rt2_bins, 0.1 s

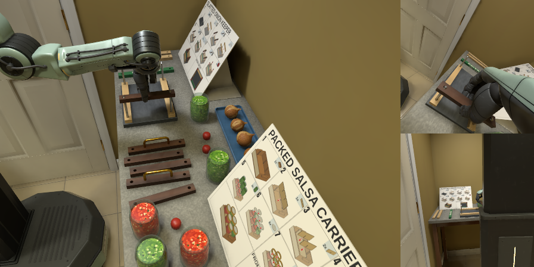R 586 56 128, -1 0 -100, -9 100 0, 20, tips 19 36 148, 31 75 150, 8 76 150, -13 52 67. Base. Camera 651 -786 711, 12 72 -68, 99 -14 2

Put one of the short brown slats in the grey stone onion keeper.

0 128 128 122 128 128 128 244 128 128 128 128 128 128 128 128 128 128 128 128 128 128 128
